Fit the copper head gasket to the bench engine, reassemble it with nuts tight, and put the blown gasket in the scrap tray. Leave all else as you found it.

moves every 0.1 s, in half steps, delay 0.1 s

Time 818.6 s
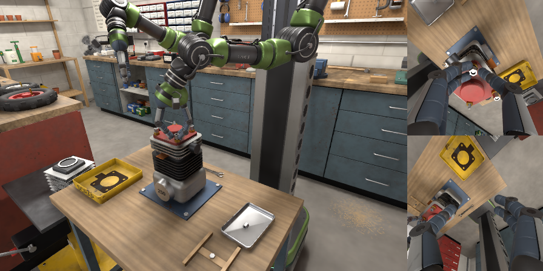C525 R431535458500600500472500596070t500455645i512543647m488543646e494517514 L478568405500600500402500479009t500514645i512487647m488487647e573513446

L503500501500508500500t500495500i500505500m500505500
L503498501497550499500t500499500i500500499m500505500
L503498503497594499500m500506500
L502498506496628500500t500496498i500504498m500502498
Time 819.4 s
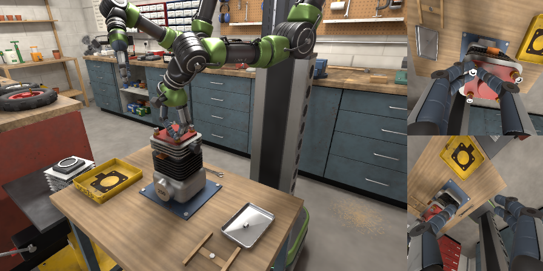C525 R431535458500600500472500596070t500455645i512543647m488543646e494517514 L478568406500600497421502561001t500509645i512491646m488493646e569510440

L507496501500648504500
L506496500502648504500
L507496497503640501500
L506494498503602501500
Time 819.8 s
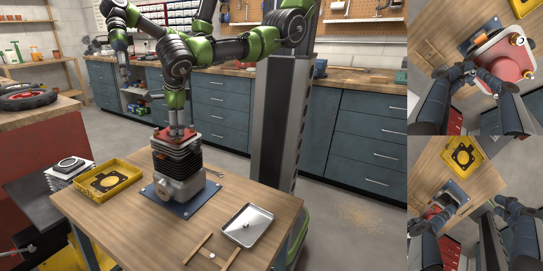C525 R431535458500600500472500596070t500455645i512543647m488543646e494517514 L479568406495600498491501600000t500509645i512491646m488493646e559501433

hold
L502494499500522500500
hold
hold
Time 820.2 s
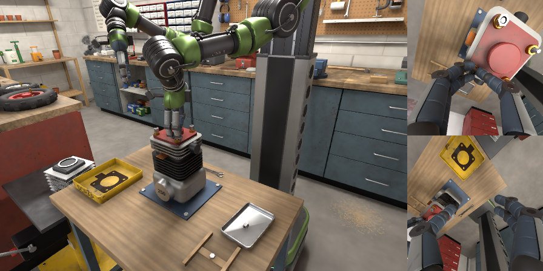C525 R431536458500600500472500596070t500455645i512543647m488543646e494517514 L479568406495600502526500597000t500509645i512491646m488493646e552494430

L503496501
hold
hold
L502496499500498500500t500494497i500505498m500504499
L502496499500492500500t500501500i500501500m500501500
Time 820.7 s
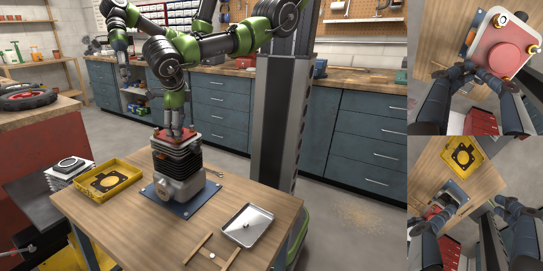C525 R431535458500600500472500596070t500455645i512543647m488543646e494517514 L479568406495600501526500597000t500509645i512491646m488493646e551494430

L502496499500482500500t500501500i500498500m500499500
L501498502500464500500t500502500i500497500m500497500
L501498502499432498500t500503500i500496500m500496500
L499500503499398498500t500506500i500493500m500493500
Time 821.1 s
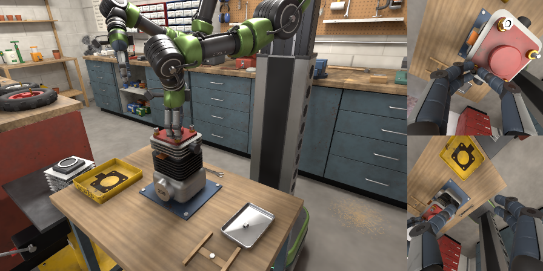C525 R431535458500600500472500596070t500455645i512543647m488543646e494517514 L479568406495600500514500599005t500512645i512489647m488490646e552495430

L499498503501374497500t500506500m500492500
L501498502502364499500m500493500
L501498502504362498500m500497500
L502498499504360498500
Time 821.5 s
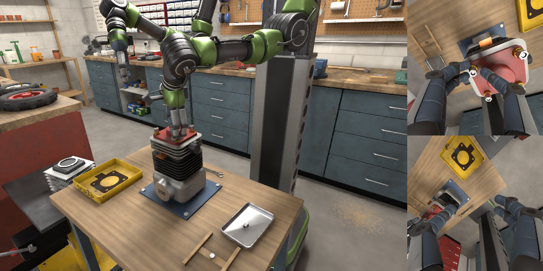C525 R431535458500600500472500596070t500455645i512543647m488543646e494517514 L478568405498600498449501586018t500518645i512483647m488482646e562504435

L499498498503360501500
L499498498503368501500
L500498500502404504500
L500498500
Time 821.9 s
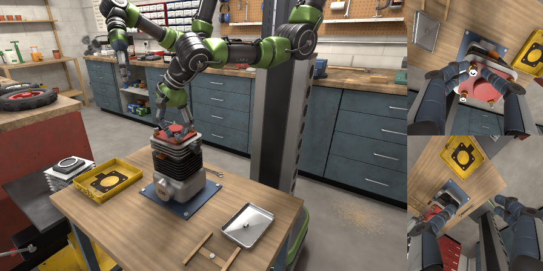C525 R431535458500600500472500596070t500455645i512543647m488543646e494517514 L478568405501600499403501526019t500519645i512483647m488482646e570511442

hold
L503500501500496500500
hold
hold
L504498500502458499500t500495500i500505500m500504500
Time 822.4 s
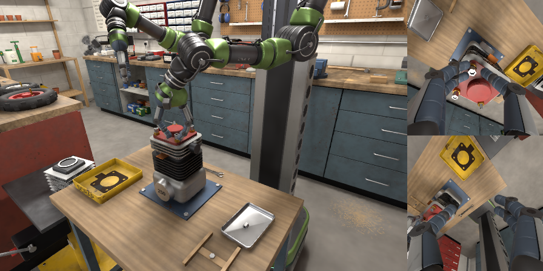C525 R431535458500600500472500596070t500455645i512543647m488543646e494517514 L478568405500600499401500512019t500519645i512483647m488482646e572512444

L506498498502422499500
L506498498503424501500t500495500i500505500m500504500
L502496499501454502500t500495500i500505500m500504500
Lt500495500i500505500m500504500
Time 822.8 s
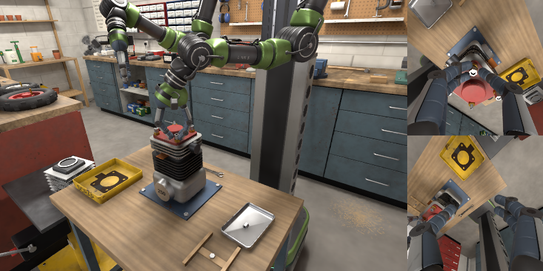C525 R431535458500600500472500596070t500455645i512543647m488543646e494517514 L478568405501600500402501482011t500514645i512487647m488485646e573513446

L503500501498508501500t500495500i500505500m500504500
L503500501497550499500t500499500i500500499m500504500
L503500503497594499500t500501500i500500499m500504500
L502500506497628499500m500505500
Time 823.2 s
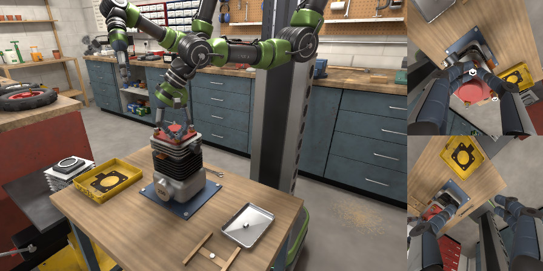C525 R431535458500600500472500596070t500455645i512543647m488543646e494517514 L478568405500600500402500482004t500510646i512489647m488489646e573513446

L502498506498642501500m500505500
L504496505499646503500t500498499i500501500m500501500
L503496503500648504500t500493497i500505498m500502499
L505496502500648506500t500488495i500510496m500505497
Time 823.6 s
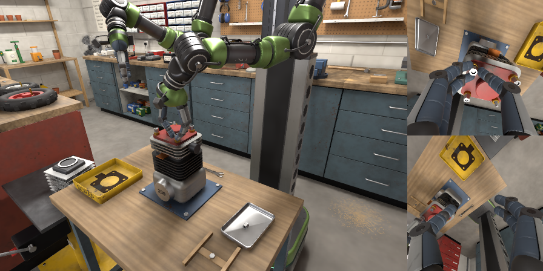C525 R431535458500600500472500596070t500455645i512543647m488543646e494517514 L478568406501600497415502552005t500512646i512488647m488493647e569509440

L505496502502648504500t500486493i500512495m500507496
L506496500502648504500t500487494
L506494498502640504500i500512495m500505498
L506494498503602503500m500504499
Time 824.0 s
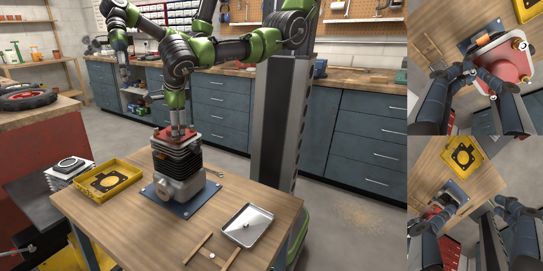C525 R431535458500600500472500596070t500455645i512543647m488543646e494517514 L479568406496600498481501598000t500510645i512489647m488495645e559501433

L504494498503558501500i500512495m500503499
L502494499
hold
hold
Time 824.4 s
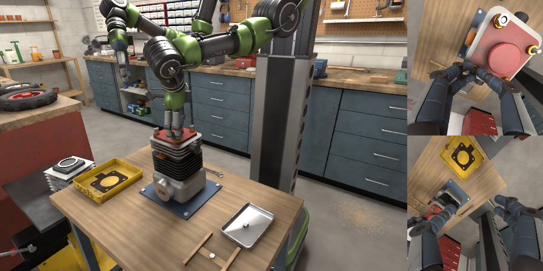C525 R431535458500600500472500596070t500455645i512543647m488543646e494517514 L479568406495600502525499597000t500510645i512489646m488496645e552494430

hold
L500494500497496499500t500494498i500506498m500502500
L500494500497492499500t500501500i500501500m500501500
L500496500498482501500t500501500i500499500m500499500
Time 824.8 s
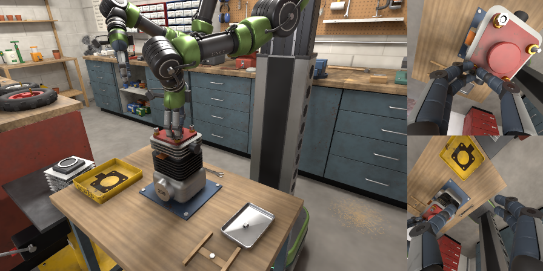C525 R431535458500600500472500596070t500455645i512543647m488543646e494517514 L479568406495600502525500597001t500510645i512488647m488495645e551493430

L500496500500466500500t500502500i500497500m500497500
L498496501499432498500t500503499i500496499m500496499
L496496502499398498500t500506499i500494499m500489500
L496498502499372498500t500506500i500496500m500487501
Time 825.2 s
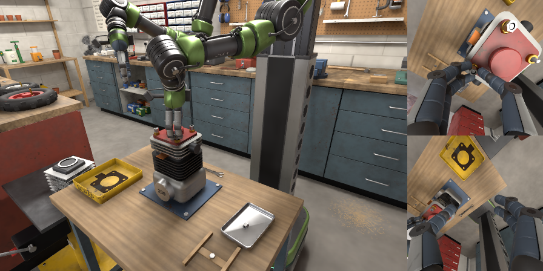C525 R431535458500600500472500596070t500455645i512543647m488543646e494517514 L479568406496600500503500600007t500514645i512485646m488493645e554496431

L496498502501362497500t500504501m500487502
L500498500504360498500
L500498500504360498500m500499500
L501498497503360501500m500502500
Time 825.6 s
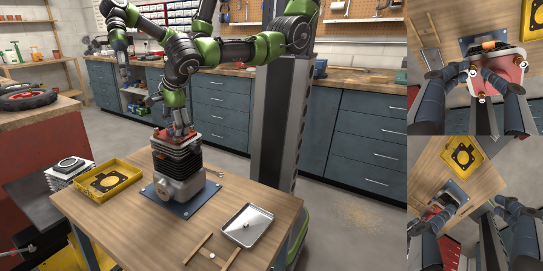C525 R431535458500600500472500596070t500455645i512543647m488543646e494517514 L478568405499600498433501574021t500519646i512482647m488480646e564506436

L499498498503368501500m500503500
L500498500501404502500i500501500
hold
hold
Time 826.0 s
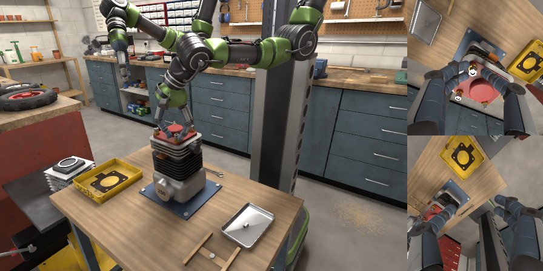C525 R431535458500600500472500596070t500455645i512543647m488543646e494517514 L478568405501600499401501516019t500519646i512482647m488482646e571511443

L503498501
hold
hold
L506500500503458501500t500495500i500505500m500505500
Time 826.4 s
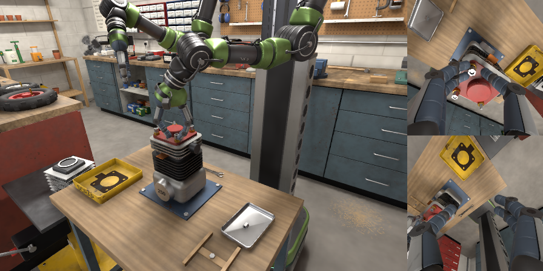C525 R431536458500600500472500596070t500455645i512543647m488543646e494517514 L477568405500600499401500512019t500519646i512483647m488482646e572512444

L506500498503422501500
L504498498501422502500t500495500i500505500m500505500
Lt500495500i500505500m500505500
L503498501499484503500t500495500i500505500m500505500
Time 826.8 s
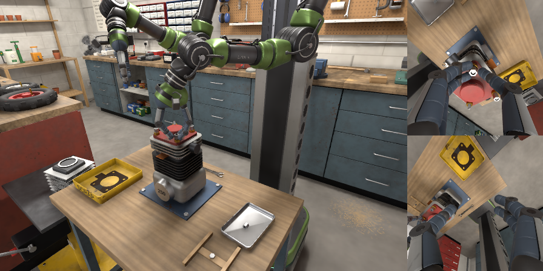C525 R431535458500600500472500596070t500455645i512543647m488543646e494517514 L478568405500600500402500478009t500514646i512487647m488487647e573513446

L503498501500508500500t500495500i500500499m500500499
L503500501500550500500t500497499i500503499m500503499
L502500504497594499500t500493496i500507497m500506497
L502500506497628499500t500489494i500511496m500510496
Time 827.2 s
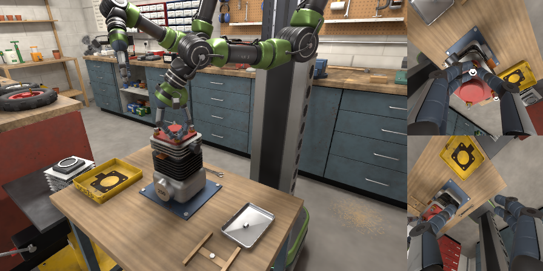C525 R431535458500600500472500596070t500455645i512543647m488543646e494517514 L478568405501600500401500488005t500511646i512488647m488488647e573513446

L502498506496642502500
L504496505499646503500t500489495
L506496504500648504500
L506496504500648504500
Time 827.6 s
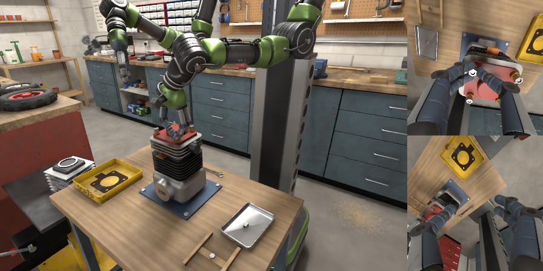C525 R431535458500600500472500596070t500455645i512543647m488543646e494517514 L478568406500600497421502561000t500509644i512492646m488491645e569510440

L507496501500648504500
L508496499502648504500
L508494499502640504500
L506494498503602501500
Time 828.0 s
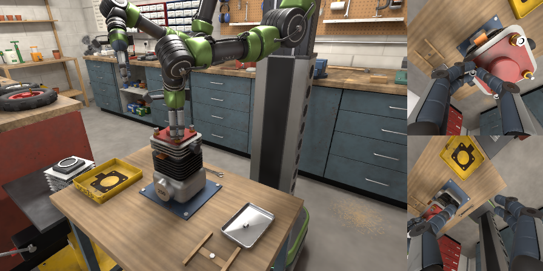C525 R431535458500600500472500596070t500455645i512543647m488543646e494517514 L479568406496600499491501600000t500509644i512492646m488491645e558501433

hold
L504494498500522500500
hold
hold
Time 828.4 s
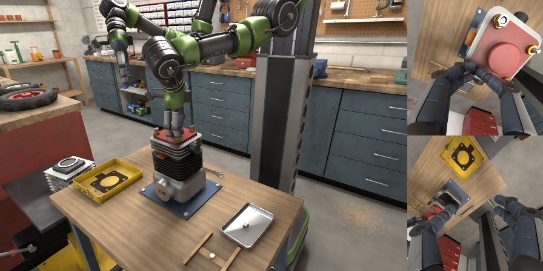C525 R431536458500600500472500596070t500455645i512543647m488543646e494517514 L479568406495600502526499597000t500509644i512492646m488491645e551493430

hold
L502496499500496500500t500495498i500504499m500503499
L502496499500492500500t500501500i500501500m500501500
L502496499500482500500t500501500i500499500m500499500
L502498499500466500500t500502500i500497500m500497500
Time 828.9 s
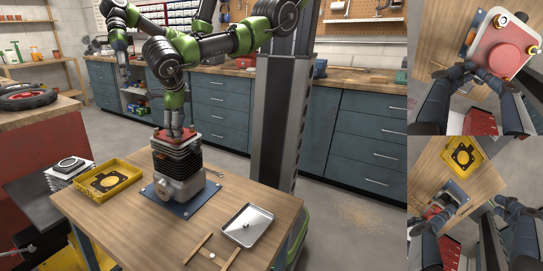C525 R431535458500600500472500596070t500455645i512543647m488543646e494517514 L479568406495600502524500597002t500510645i512492646m488491646e551493430

L501498502499432498500t500503500i500495500m500496500
L499500503499398498500t500505500i500492500m500494500
L499498503501374497500t500506499m500493500
L501498502501364497500t500504500m500496500
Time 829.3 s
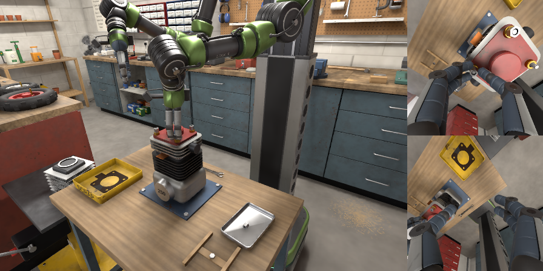C525 R431536458500600500472500596070t500455645i512543647m488543646e494517514 L478568405496600499494501600010t500514645i512487646m488487646e556498432

L501498502504362498500m500498501
L500498500504360498500
L500498500503360501500
L499498498503368501500
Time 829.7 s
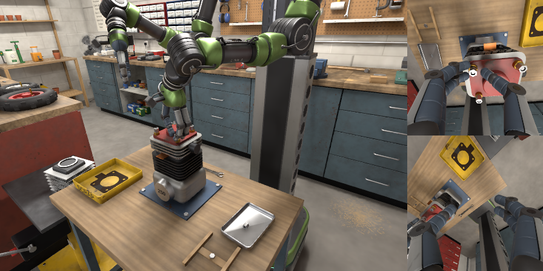C525 R431535458500600500472500596070t500455645i512543647m488543646e494517514 L478568405499600498426501567019t500519645i512483646m488482646e566508438

L500498500501404502500
hold
L501498502501480502500
hold
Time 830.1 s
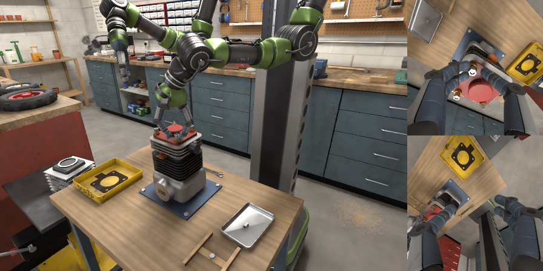C525 R431535458500600500472500596070t500455645i512543647m488543646e494517514 L478568405500600499401500514019t500519645i512483646m488482647e572512443

hold
hold
L506498498500458500500t500496500i500504500m500505500
L507498497502424499500
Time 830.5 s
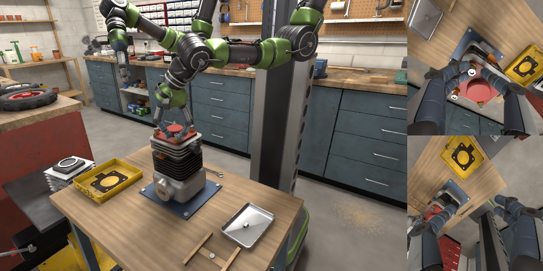C525 R431535458500600500472500596070t500455645i512543647m488543646e494517514 L477568405500600499401500511019t500519645i512483646m488482647e572512444

L506498498501424502500t500496500i500504500m500505500
L502496499501454502500t500496500i500504500m500505500
Lt500496500i500504500m500505500
L503500501500508500500t500496500i500504500m500506499
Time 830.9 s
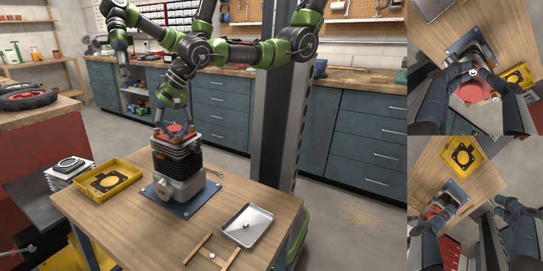C525 R431535458500600500472500596070t500455645i512543647m488543646e494517514 L478568405500600500403500476009t500514645i512487646m488488647e574513446

L503500501497550499500t500496500i500505500m500501499
L502500504497594499500t500496500i500505500
L502498504496628500500t500499500i500501500m500501500
L502498506499642503500t500495497i500503498m500505499
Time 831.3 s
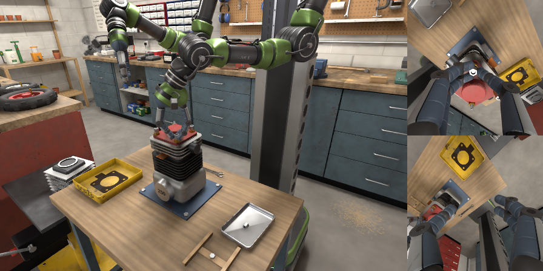C525 R431535458500600500472500596070t500455645i512543647m488543646e494517514 L478568405501600499400501496003t500511646i512490647m488491646e573513445

L504498505500646504500t500490495i500507496m500509497
L504498505500648504500t500487494i500510495m500510496
L505496502500648504500
L505496502500648504500m500508497
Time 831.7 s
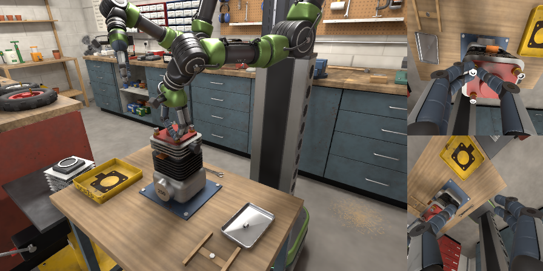C525 R431535458500600500472500596070t500455645i512543647m488543646e494517514 L478568406499600498427501569001t500509645i512491646m488493646e567508438

L506496500500648504500
L506496498502640504500
L506494498503602501500
L504494498503558501500
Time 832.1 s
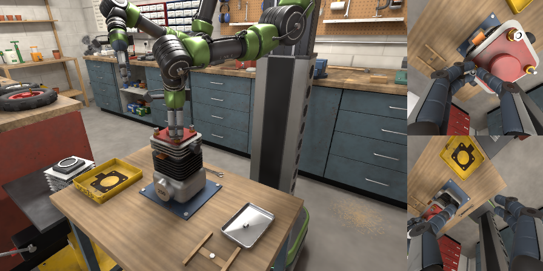C525 R431535458500600500472500596070t500455645i512543647m488543646e494517514 L479568406495600499501501600000t500509645i512491646m488493646e555498432

hold
hold
hold
hold
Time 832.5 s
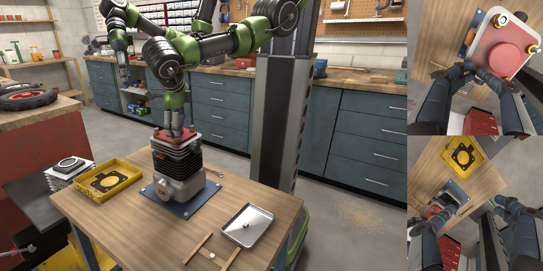C525 R431536458500600500472500596070t500455645i512543647m488543646e494517514 L479568406495600503526499597000t500509645i512491646m488493646e551493430

hold
L502496499498496501500t500494497i500504498m500504498
L502498499498492501500t500499500i500500501m500501500
L500498500498482501500t500501500i500498500m500499500
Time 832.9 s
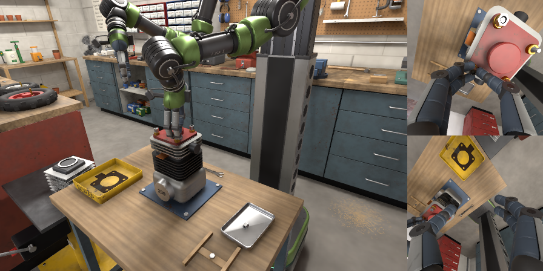C525 R431535458500600500472500596070t500455645i512543647m488543646e494517514 L479568406495600502526499597000t500510645i512491646m488493646e551493430

L501498502499466498500t500502500i500497500m500497500
L499498503499432498500t500503500i500496500m500496500
L499498503499398498500t500506500i500493500m500492500
L499498503501374497500t500506500i500495500m500491500
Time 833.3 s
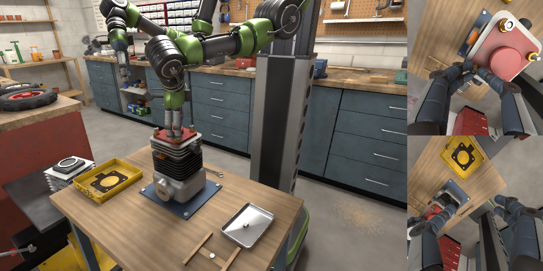C525 R431535458500600500472500596070t500455645i512543647m488543646e494517514 L479568406496600500509500600006t500513645i512488646m488490646e553496431

L501498502501364497500m500492500
L500498500504360498500m500497500
L500498500502360499500i500499500
L499498498503360501500m500501500
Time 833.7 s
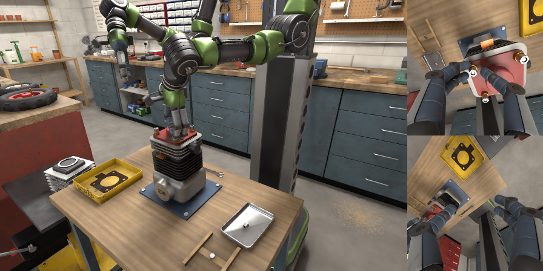C525 R431535458500600500472500596070t500455645i512543647m488543646e494517514 L478568405499600498441501580019t500518645i512483646m488481646e564506436

L499498498503368501500
L499498498503404503500
L500498500
L501498502501480502500
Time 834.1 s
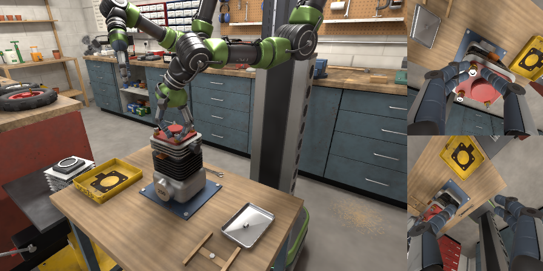C525 R431535458500600500472500596070t500455645i512543647m488543646e494517514 L478568405500600499402501520019t500519645i512483646m488482646e571512443

hold
hold
hold
L506498500500458500500t500495500i500504500m500504500
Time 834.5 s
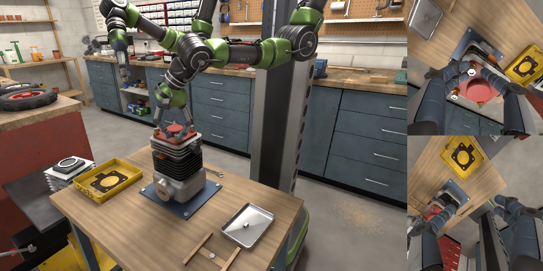C525 R431535458500600500472500596070t500455645i512543647m488543646e494517514 L477568405500600499401500511019t500519645i512483646m488482646e572512444

L507498497502424499500
L506498498500424500500t500495500i500505500m500504500
Lt500495500i500505500m500504500
Lt500495500i500505500m500504500
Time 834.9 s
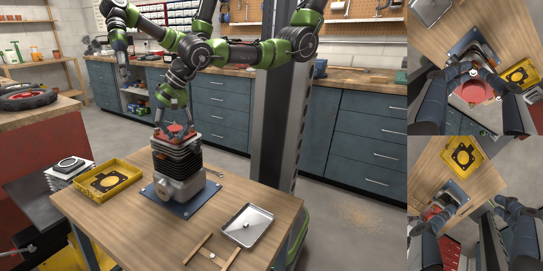C525 R431535458500600500472500596070t500455645i512543647m488543646e494517514 L478568405501600500402501482011t500514646i512486646m488486646e573513446

L503500501500508500500t500495500i500505500m500504500
L503500503500550500500t500499500i500499500m500505500
L503500503497594499500m500505500
L502500506498628501500m500505500
